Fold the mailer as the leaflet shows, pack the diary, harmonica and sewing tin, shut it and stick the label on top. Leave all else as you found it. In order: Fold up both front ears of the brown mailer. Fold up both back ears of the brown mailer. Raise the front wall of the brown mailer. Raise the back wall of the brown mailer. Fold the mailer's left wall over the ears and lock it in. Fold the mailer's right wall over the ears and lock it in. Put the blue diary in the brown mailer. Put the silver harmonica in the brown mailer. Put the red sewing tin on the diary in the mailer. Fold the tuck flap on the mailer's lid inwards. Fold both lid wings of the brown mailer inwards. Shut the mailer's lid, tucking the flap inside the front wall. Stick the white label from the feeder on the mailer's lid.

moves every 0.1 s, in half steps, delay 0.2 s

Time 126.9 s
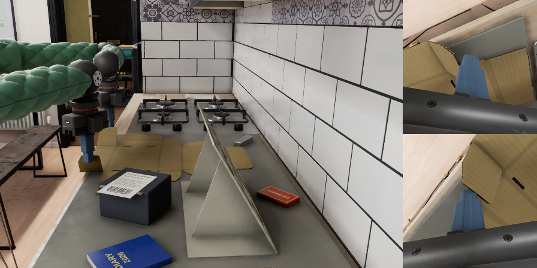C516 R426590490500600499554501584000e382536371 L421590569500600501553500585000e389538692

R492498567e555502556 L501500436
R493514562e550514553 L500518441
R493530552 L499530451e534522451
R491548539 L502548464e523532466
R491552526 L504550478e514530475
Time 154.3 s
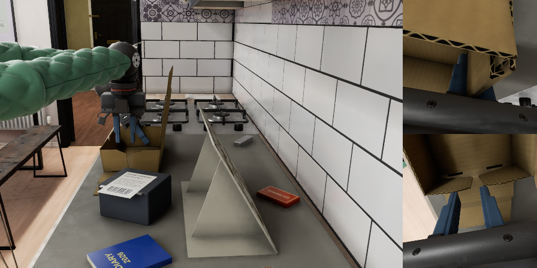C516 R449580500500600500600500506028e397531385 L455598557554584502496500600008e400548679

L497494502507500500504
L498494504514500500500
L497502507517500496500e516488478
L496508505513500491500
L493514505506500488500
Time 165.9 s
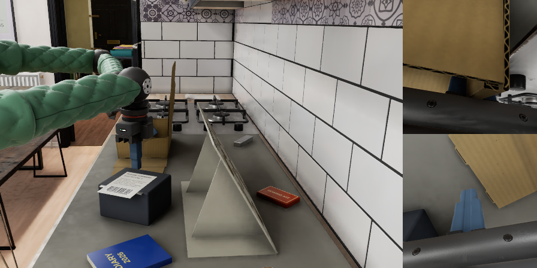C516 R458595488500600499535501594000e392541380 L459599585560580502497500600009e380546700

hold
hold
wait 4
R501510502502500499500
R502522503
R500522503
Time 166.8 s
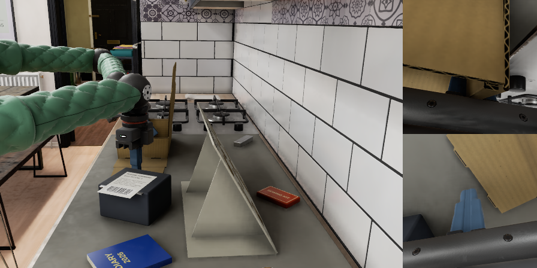C516 R457598488500600499535501594000e392542380 L459599585559581502497500600009e380545701

R498514504
R497504507
R498498511
R498490511
R497480507
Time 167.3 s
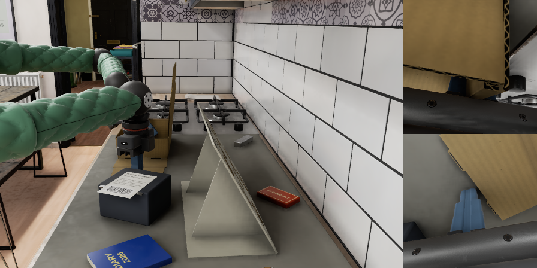C516 R458603488500600500535500594000e392545380 L459599585559581502497500600009e380545701

R497472507506498501500
R495470511510498500500
R496466515520500500500
R495466521530500501500e484502484
R496470525537500503500e480512482
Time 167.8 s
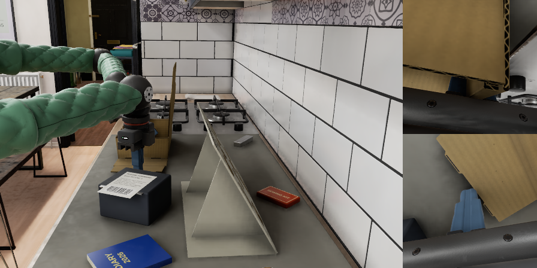C516 R458598490500600503535497594000e392544380 L459599585559581502497500600009e380545700

R496474532540498501500
R497478541538492495500
R498480548532486487500
R501484553521482478500
R504492554511482470500
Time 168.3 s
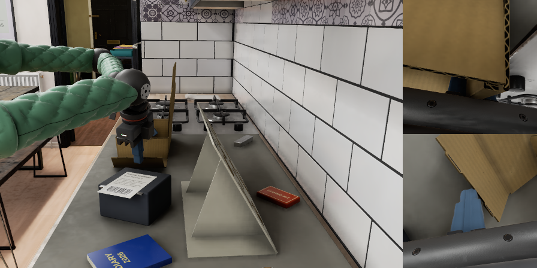C516 R458591496500595531532470590000e386546375 L459599585559581502497500600009e380545701

R508508539503482466500
R514524520497484465500
R516532506497486465500 L499500498500500497500
R516528501496490464500
R511502505498502462500e494504495
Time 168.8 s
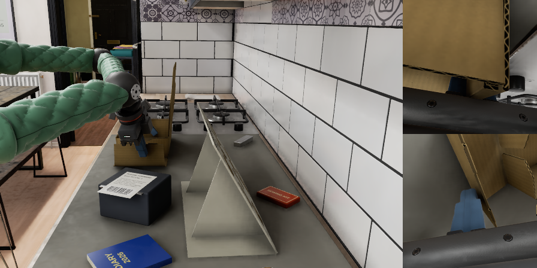C516 R460592506518590540509458590000e386550375 L459599585559581502496500600009e380545700

R503472518499510464500e503496500
R498454528503514466500e510504510
R495450538502514469500e519508516
R493456542502514469500
R496464542502512472540
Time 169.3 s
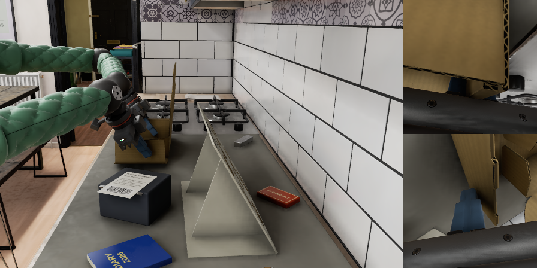C516 R463590508545581537497460591000e384551374 L459599585559581503496499600009e380545700

R497484524502508482540
R499502506501504492540
R498506501500502497540
R500500510500500500530
R503496528
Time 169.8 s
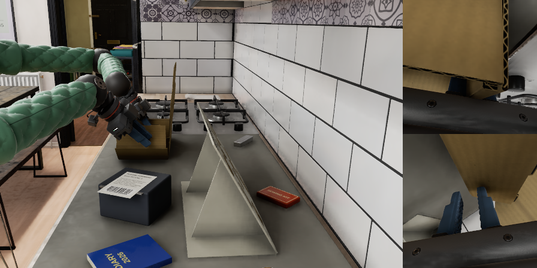C516 R462584515563570533497459591032e388553377 L459599585559581503496500600009e380545700

R501494543
R497496564
R492498572
R491504563492502499500
R493508545483500500500
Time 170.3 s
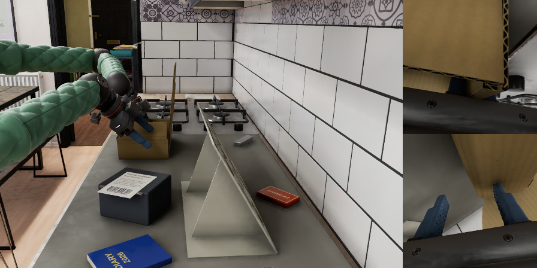C516 R462584523563570534497459591062e394554384 L459599585559581503496499600009e380545700

R496516522472498503500
R498524504465498506490
R498532494463498510500e536474543
R499534491465498513480
R499534488470500514500
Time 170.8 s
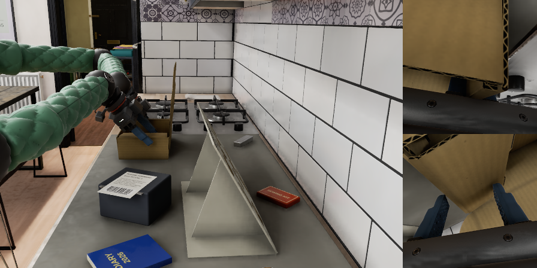C516 R462587533562576521497476597062e406553398 L459599585559581503496500600009e380545700

R499534488475500513490
R501526487483500510500
R499522491493500507468
R499510491
R497506492
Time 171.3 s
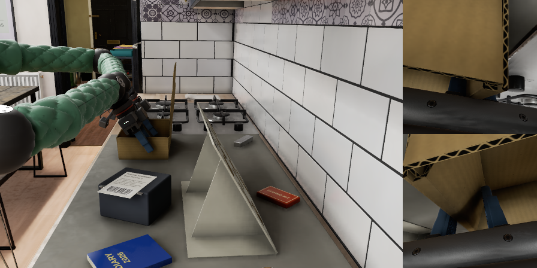C516 R462596531553585502497500600032e412549406 L459599585559581502496500600009e380545700

R498504497
R498504494
hold
hold
hold
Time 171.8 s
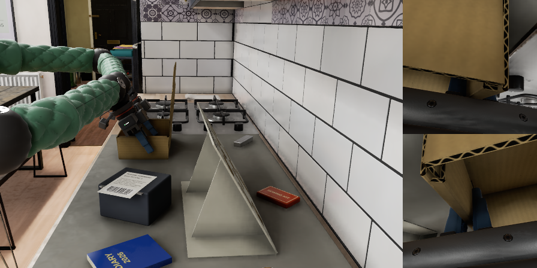C516 R462596529552585502497500600008e411549404 L459599585559581503496500600009e380545700

R498506497493500497510
R500510497487498492504
R500516497489498488500
R499514498492500486500
R498516497496500488497
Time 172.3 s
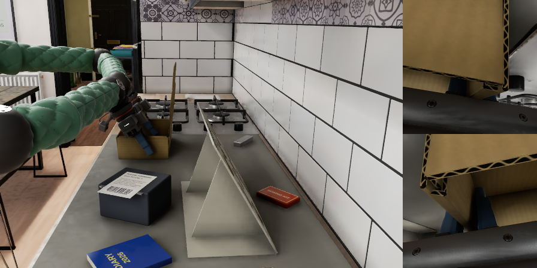C516 R462598529555584499495505600013e412548405 L459599585559581502496500600009e380545700

R497522495497500490500
R498530497498500487500
R499534496497500485500
R498534494498500487500
hold
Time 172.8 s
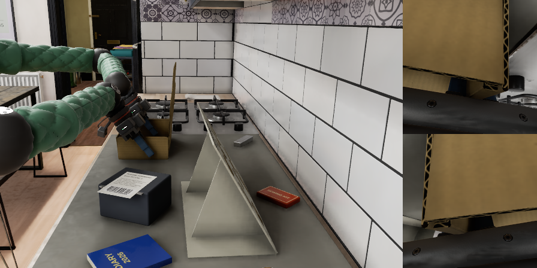C516 R462599529561579498495506600011e412549405 L459599585559581502496500600009e380545700

R499524496498502494500
R499516498499502498500
R499506498498502501500
R500498500500502503500
R500496500
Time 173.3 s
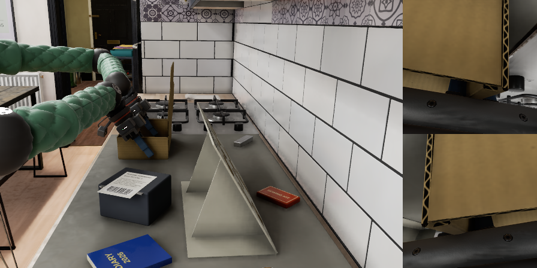C516 R462599529559581498496505600011e412550405 L459599585559581502496500600009e380545700

R500494500499500498500
hold
hold
R497496500499500498519 L499500496500502497521
hold
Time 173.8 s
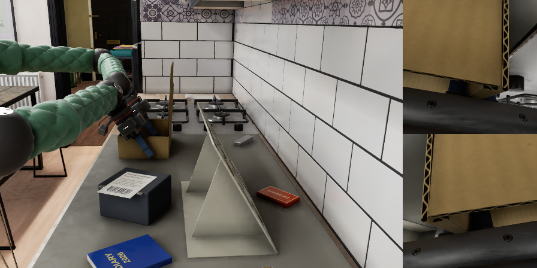C516 R462599529557582499496505600011e412549405 L459599585559581503496500600009e380545700

hold
hold
L499502498
hold
R499490498 L499494498
R499454498 L499458498
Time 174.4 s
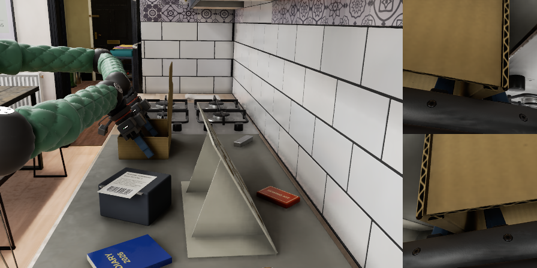C516 R462599529557582498496505600030e412549405 L459599585559581502497500600030e380545700

R499416498 L496418498
R498400497500502500500 L494402499e504462499
R494416492500504500540 L492416503500498500519e503464500
R496440483503508500540 L489442513498496501500e497474502
R496470471506516501540 L482468523498494504500
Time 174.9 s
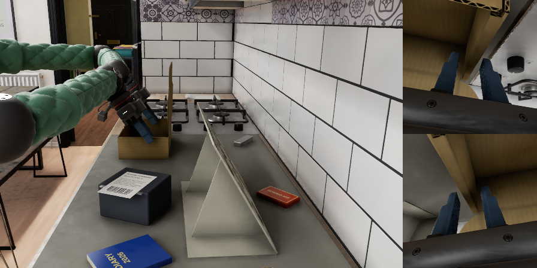C516 R462586529558582498496505600030e413542405 L458586585560580502497500600030e380540701

R495484455508524501540 L471482545496490505500
R493490441510530503534 L461488565496486508500
R489494434510534503500 L463494578494484509500
R488494432511536502500 L476494583493484510500e439496539
R488496432512538503500 L495496590493482510500e441492537
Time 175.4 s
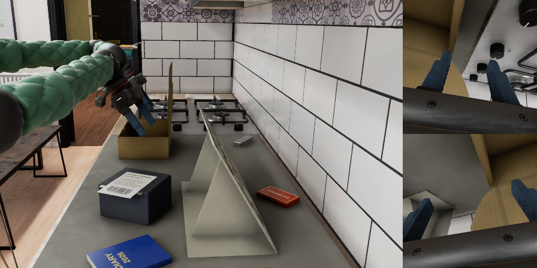C516 R461577520556583493512500599110e409539400 L453577594556583505489502599049e372535707

R490496431512538503500 L511496595494482512500
R491496433512536503500 L528498591494482512500
R490496431510536503500 L537496579495482511500
R490496431510536503500 L546496558494482509500
R490494431512536503500 L555496542494482509500
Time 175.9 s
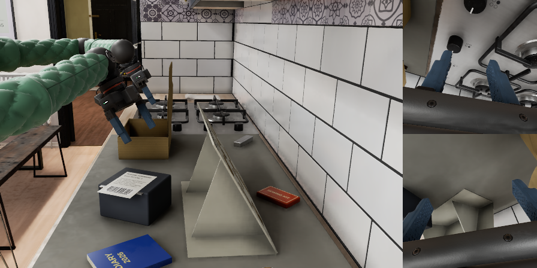C516 R458576502550585485544490589110e401541389 L454577618547588507474506596049e356534718

R488494432512536503500 L566496524494484509500
R488494432511536502500 L580496512494484509500e565496463
R489496434510536503500 L592494501494484509500
R490496431512536503500 L599494493495482511500
R491494433512536503500 L598496482495480511500
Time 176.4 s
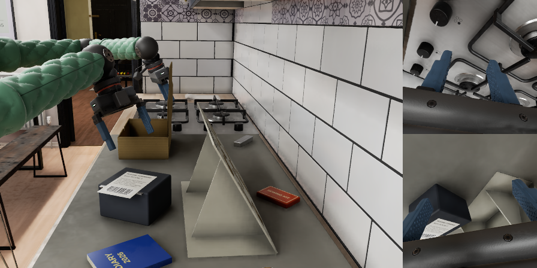C516 R456575485542588479571483569110e391543379 L470577628537592508459508591049e362534714

R494494433511536502500e465498471 L594494470494480509500e598502427
R497496434510536503500e467496472 L586494456494480509500e594500418
R497494434512536503500 L579494441493482510500e598496413
R501496433512536503500 L572496426493482510500
R504494433512536503500 L569490418494480509500
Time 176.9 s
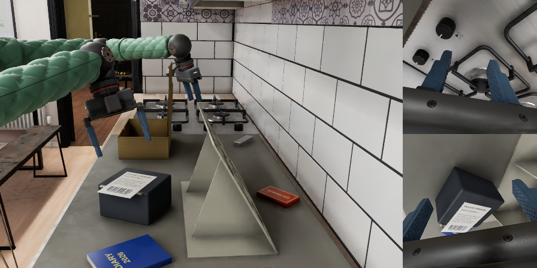C516 R454574468532592476589480540110e380542370 L495576623526596509443508582049e383533699

R508498435510536503500 L563494416494480509500
R509496434511536502500 L563494416494482509500
R509494437511536502500 L561494417493482510500e579500384
R509494437511536502500 L559494418493482510500e574498380
R510494439510536503500 L562494419494482509500e570500374
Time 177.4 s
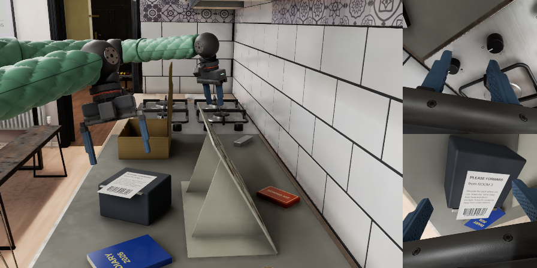C516 R456574450521595478598480507110e369542363 L513575602515599507429506570049e404533674

R511496440511534505500e496504501 L559498421494482509500e562504367
R512494437512536503500e483504490 L557498425493482507500e558502368
R511496436511536502500e479504488 L548504436495486506500
R512494437511536502500e484504492 L533512457496490505500
R513494439511536502500e488500494 L519524474497494502500
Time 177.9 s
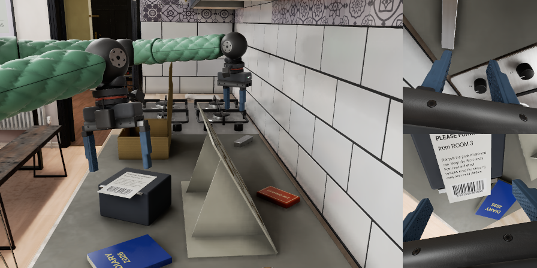C516 R459574433511598482595484473110e361541358 L529575580504600502418502557049e419531645

R514496441511536502500 L509548491
R515496442510536503500 L502560499
R519498440511536502500 L498544501
R517502438511536502500
R517504438511534502500
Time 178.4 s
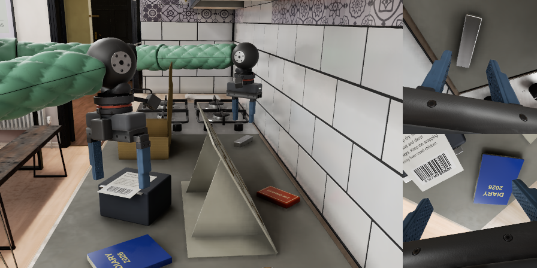C516 R463574416505599490581490442110e355540355 L535585573501600500415501553049e422536634

R516508444510532503500
R513516456507526503500
R510526473506518501500
R503538488
R500546497500504500500
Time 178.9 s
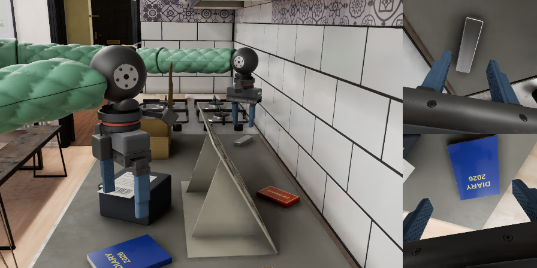C516 R468577401500600499561499421110e351541353 L535587572501600500415501553049e422537634

R497538500
R498524501
R497508502
hold
R498496501
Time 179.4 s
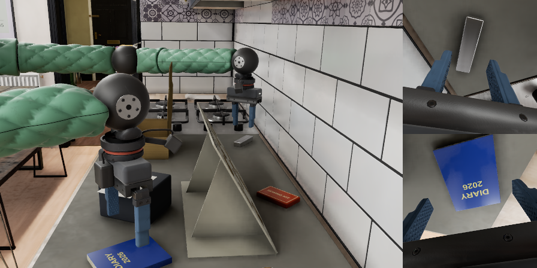C516 R469587399500600500557500418110e350543353 L535587572501600500415501553049e422537634

R498496501
R498502501
R500530500
R500560497500498500500
R499568498
R498550501
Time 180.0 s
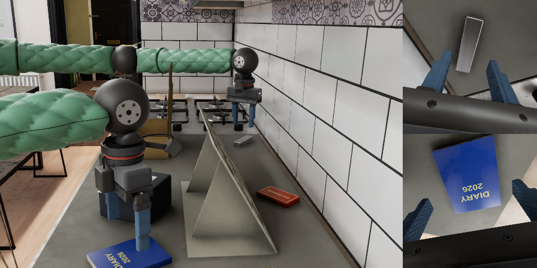C516 R469590399500600500557500418110e350544353 L535587572501600500415501553049e422537634

R497524502
R497504502
L497496502
R498496501499500498476
hold
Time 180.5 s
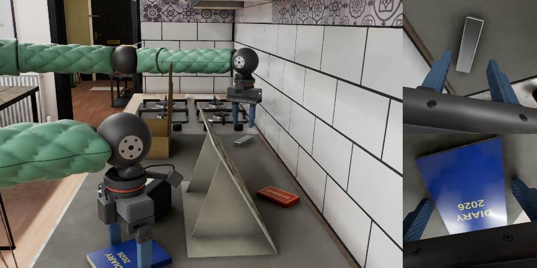C516 R469602398500600500558500418110e350546353 L535587572501600500415501553049e422537634

R498496501500500500500
hold
R497488502
R497452502500500500494e520490508
R497412502
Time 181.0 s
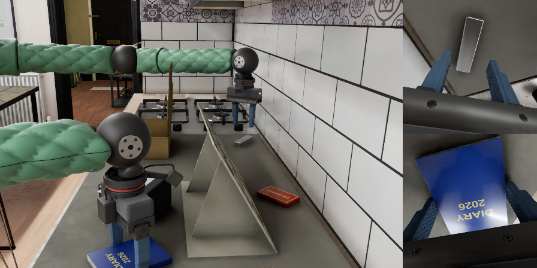C516 R469602398500600500558500418091e350546353 L535587572501600500415501553049e422537634

R498392504
R496402505500498500500
R494426512500494500500
R491452521500488500500
R485474540500480500500
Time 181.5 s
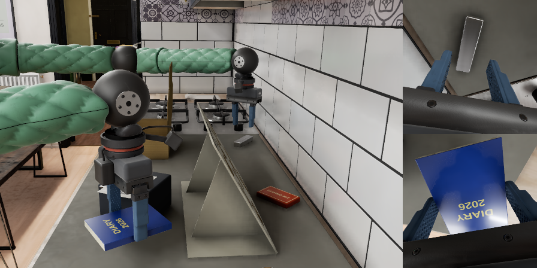C516 R469583399500600500558500419091e351542353 L535587573501600500415501553049e422537634

R479480557500472500500
R474482570500466500500
R472482574500462500500
R473486576500462500500
R476490573500462500500
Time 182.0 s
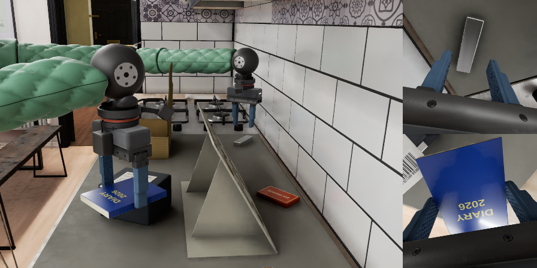C516 R465576410500600500573500432091e353541354 L535587572501600500415501553049e422537634

R479492577500462500500e538504519
R480494578500462500500
R480494578500462500500
R480496578500462500500
R481496577500462500500
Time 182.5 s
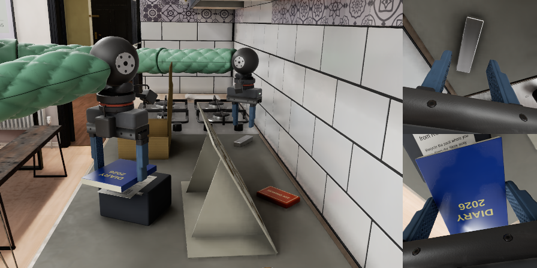C516 R460574429500600500592499461091e358541356 L535587572501600500415501553049e422537634

R483498576500462500500
R483498579500462500500
R483498579500462500500
R483496576501462502500e549510534
R484496578501462502500e550508536
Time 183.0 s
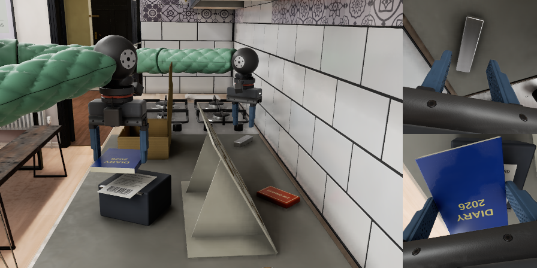C516 R456574450501600500600499495091e368544362 L535587572501600500415501553049e422537634

R487498578500462500500e552510539
R487500578500462500500e556512544
R490498579500462500500
R493498579500462500500
R493498579500464500500
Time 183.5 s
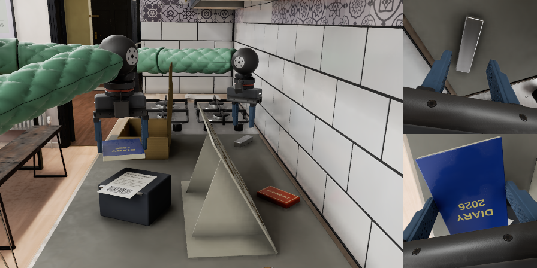C516 R453575470500600500595500530091e380545370 L535587572501600500415501553049e422537634

R493498579502464499500
R494498581502462499500
R495498580500462500500
R495500580500462500500
R495500580500462500500e551504562
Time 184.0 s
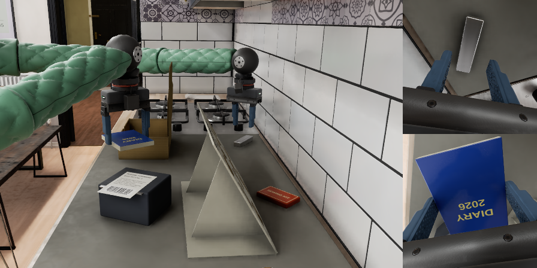C516 R452575490500600500580500560091e393547382 L535587572501600500415501553049e422537634

R494500578500462500500e548478557
R494498578500462500500e546470553
R494498578502462499500e545484559
R494498578502462499500e544504569
R494498578500462500500
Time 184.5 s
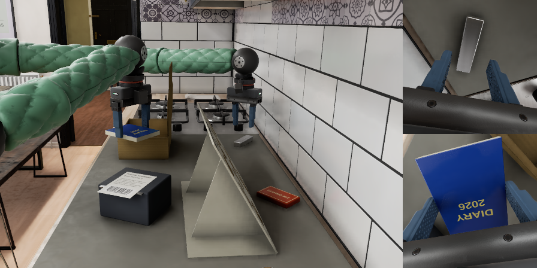C516 R452576510500600500554500584091e406543396 L535587572501600500415501553049e422537634

R494500578500464500500
R494502578500464500500
R494498578499462498500
R495498580500462497500
R494500573502466499500
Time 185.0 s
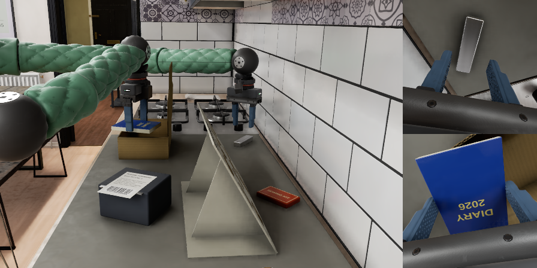C516 R452577531500600500522500597091e416543412 L535587572501600500415501553049e422537634

R494508553500474500500
R497514527500486500500
R497510510
R498502501
R497498500
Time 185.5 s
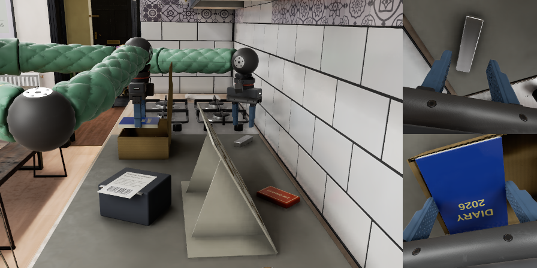C516 R451579546500600500496500600091e423544425 L535587573501600500415501553049e422537634

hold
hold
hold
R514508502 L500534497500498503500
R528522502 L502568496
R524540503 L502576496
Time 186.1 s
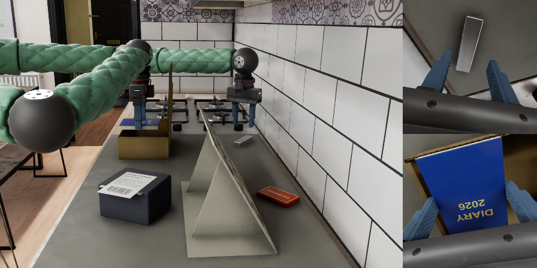C516 R451580546500600500496500600091e423545425 L535587573501600500415501553049e422537634

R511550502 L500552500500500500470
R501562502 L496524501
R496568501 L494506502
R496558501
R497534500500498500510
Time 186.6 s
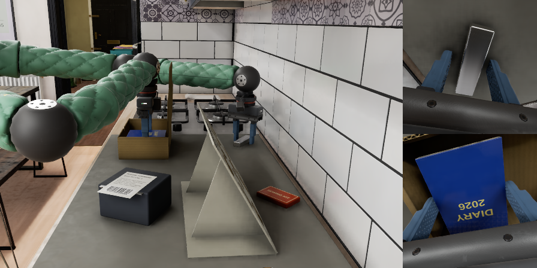C516 R456591547500600500496500600091e422550426 L536602572499600500415499552043e422545631

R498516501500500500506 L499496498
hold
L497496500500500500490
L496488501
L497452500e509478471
